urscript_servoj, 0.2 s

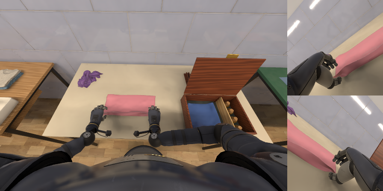R joints 30 27 -100 104 -43 -88 106, 403 -50 34, 53 -1 -85, 85 -2 53, 35, tips 15 22 124, 21 72 125, 4 72 125, -13 72 122, -28 74 109. L joints -21 49 -33 110 -62 -37 104, 409 272 35, 53 -1 -85, -85 2 -53, 35, tips 15 -22 124, 21 -72 125, 4 -72 125, -13 -72 122, -28 -74 109. Torso joints 810. Base. Head 0 57. Camera 120 0 707, 54 0 -84, 0 -100 0
servoj([0.5185, 0.4652, -1.7506, 1.8221, -0.7480, -1.5384, 1.8431]) # right
rq_move(163) # right
set_thumb([0.015, 0.022, 0.124]) # right
set_index([0.021, 0.072, 0.125]) # right
set_middle([0.004, 0.072, 0.125]) # right
set_ring([-0.013, 0.072, 0.122]) # right
set_little([-0.028, 0.074, 0.109]) # right
servoj([-0.3588, 0.8472, -0.5787, 1.9241, -1.0801, -0.6473, 1.8165]) # left
rq_move(162) # left
set_thumb([0.015, -0.022, 0.124]) # left
set_index([0.021, -0.072, 0.125]) # left
set_middle([0.004, -0.072, 0.125]) # left
set_ring([-0.013, -0.072, 0.122]) # left
set_little([-0.028, -0.074, 0.109]) # left
set_torso([0.810])
set_base([0.000, 0.000, 0.0000])
set_head([-0.0008, 0.9992])

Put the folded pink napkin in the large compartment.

servoj([0.5008, 0.4748, -1.7600, 1.8467, -0.7693, -1.5596, 1.8397]) # right
rq_move(154) # right
set_thumb([0.015, 0.020, 0.124]) # right
set_index([0.021, 0.074, 0.125]) # right
set_middle([0.004, 0.073, 0.125]) # right
set_ring([-0.013, 0.073, 0.122]) # right
set_little([-0.028, 0.075, 0.109]) # right
servoj([-0.3959, 0.8651, -0.5731, 1.9451, -1.1106, -0.6622, 1.8469]) # left
rq_move(155) # left
set_thumb([0.015, -0.020, 0.124]) # left
set_index([0.021, -0.074, 0.125]) # left
set_middle([0.004, -0.073, 0.125]) # left
set_ring([-0.013, -0.074, 0.122]) # left
set_little([-0.028, -0.076, 0.109]) # left
